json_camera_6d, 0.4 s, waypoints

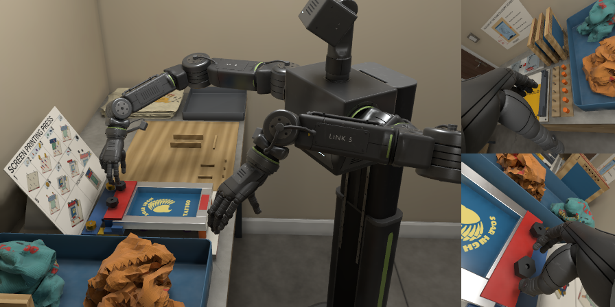R -338 69 1579, 5 86 50, -20 50 -84, 49, tips 13 8 105, 20 67 105, 5 73 105, -8 34 56, -18 33 50. L 9 124 1019, 2 88 48, 89 -23 38, 81, tips 13 10 103, 18 -89 104, 3 -90 105, -11 -90 102, -24 -88 86. Base. Camera 962, -2 -88 -48
{"right": {"position": [-0.338, 0.069, 1.579], "rotation": [0.980, 0.060, -0.192, -0.196, 0.500, -0.844], "gripper": 0.049, "thumb": [0.013, 0.008, 0.105], "index": [0.020, 0.067, 0.105], "middle": [0.005, 0.073, 0.105], "ring": [-0.008, 0.034, 0.056], "little": [-0.018, 0.033, 0.050]}, "left": {"position": [0.009, 0.124, 1.019], "rotation": [-0.449, -0.423, 0.787, 0.893, -0.234, 0.384], "gripper": 0.081, "thumb": [0.013, 0.010, 0.103], "index": [0.018, -0.089, 0.104], "middle": [0.003, -0.090, 0.105], "ring": [-0.011, -0.090, 0.102], "little": [-0.024, -0.088, 0.086]}, "base": [0.000, 0.000, 0.000]}

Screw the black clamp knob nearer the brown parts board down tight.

{"right": {"position": [-0.340, 0.090, 1.589], "rotation": [0.998, 0.017, -0.068, -0.068, 0.485, -0.872], "gripper": 0.036, "thumb": [0.013, 0.014, 0.105], "index": [0.020, 0.059, 0.105], "middle": [0.005, 0.065, 0.106], "ring": [-0.008, 0.034, 0.056], "little": [-0.017, 0.033, 0.050]}, "left": {"position": [0.009, 0.124, 1.019], "rotation": [-0.449, -0.423, 0.787, 0.893, -0.233, 0.384], "gripper": 0.081, "thumb": [0.013, 0.010, 0.103], "index": [0.018, -0.089, 0.104], "middle": [0.003, -0.090, 0.105], "ring": [-0.011, -0.090, 0.102], "little": [-0.024, -0.088, 0.086]}, "base": [0.000, 0.000, 0.000]}
